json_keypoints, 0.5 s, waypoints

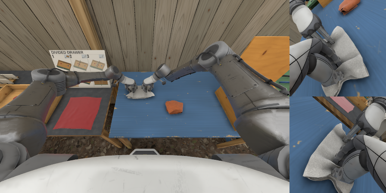R 651 -25 24, 0 0 -100, -7 100 0, 7, tips 17 42 132, 25 64 134, 7 67 134, -11 64 131. L 645 115 25, 1 0 -100, -8 100 0, 9, tips 17 -42 133, 25 -67 135, 7 -68 134, -11 -64 132. Base. Head 0 55. Camera 128 1 685, 57 0 -82, 0 -100 0
{"right": {"points": [650.7, -26.0, 144.2, 651.9, -39.0, 24.1, 650.0, -12.0, 24.3], "thumb": [17.4, 42.3, 132.1], "index": [25.0, 64.2, 133.9], "middle": [6.6, 67.1, 133.7], "ring": [-11.3, 64.0, 130.9]}, "left": {"points": [644.5, 115.1, 144.7, 644.2, 129.1, 24.7, 646.5, 100.2, 24.8], "thumb": [17.3, -42.2, 132.6], "index": [25.0, -66.6, 134.7], "middle": [6.9, -68.0, 134.1], "ring": [-11.2, -64.3, 131.6]}, "base": [0.0, 0.0, 0.000], "head": [0.000, 0.960]}

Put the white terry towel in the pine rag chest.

{"right": {"points": [650.4, -25.8, 196.4, 651.2, -35.2, 76.4, 649.8, -15.3, 76.5], "thumb": [18.4, 57.4, 126.8], "index": [23.2, 54.7, 131.3], "middle": [6.7, 62.3, 132.8], "ring": [-11.3, 62.1, 130.9]}, "left": {"points": [644.3, 114.1, 197.0, 644.0, 123.5, 77.0, 645.6, 103.6, 77.1], "thumb": [18.3, -57.7, 127.3], "index": [23.7, -56.7, 131.2], "middle": [6.7, -63.9, 132.6], "ring": [-11.2, -64.8, 131.3]}, "base": [0.2, -0.1, 0.000], "head": [-0.007, 0.960]}
